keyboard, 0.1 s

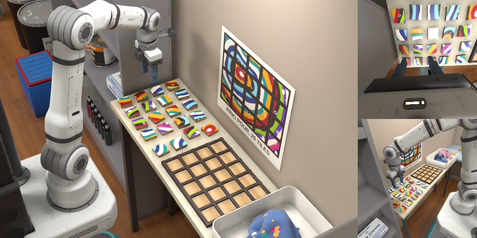R -106 1106 1436, 0 100 0, 52 0 -86, 57. Camera 2057, 0 68 74, 100 0 0

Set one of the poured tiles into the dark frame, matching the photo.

> d11 f21 w6
